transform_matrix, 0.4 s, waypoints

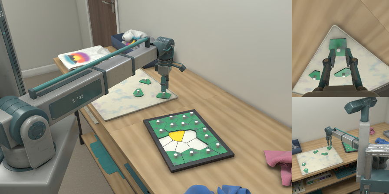R 504 593 60, 0 0 -100, -35 -94 0, 27. Base. Camera 452 -683 743, -3 87 -50, 100 2 -3
matrix: 0.936 -0.353 0.002 0.504 -0.353 -0.936 -0.004 0.593 0.003 0.003 -1.000 0.060; gripper: 0.027
base: 0.000 0.000 0.000

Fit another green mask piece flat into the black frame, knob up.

matrix: 0.923 -0.385 -0.001 0.499 -0.385 -0.923 0.001 0.601 -0.001 0.000 -1.000 0.028
